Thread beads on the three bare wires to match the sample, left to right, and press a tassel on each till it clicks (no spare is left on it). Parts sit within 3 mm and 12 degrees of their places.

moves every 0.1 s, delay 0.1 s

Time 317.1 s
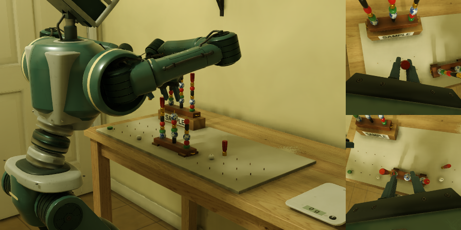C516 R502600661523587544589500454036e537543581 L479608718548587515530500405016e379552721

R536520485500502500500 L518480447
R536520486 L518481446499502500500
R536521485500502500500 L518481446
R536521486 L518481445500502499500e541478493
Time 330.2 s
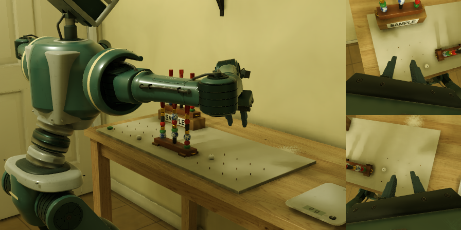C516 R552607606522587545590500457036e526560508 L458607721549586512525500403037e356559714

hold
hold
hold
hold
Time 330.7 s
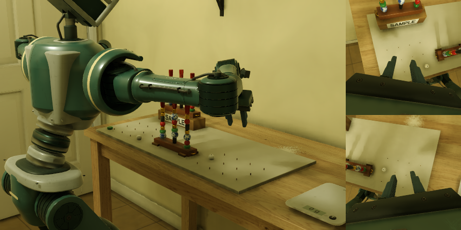C516 R552607606522587545590500457036e526560508 L458607721549586512524500403037e356559714

done
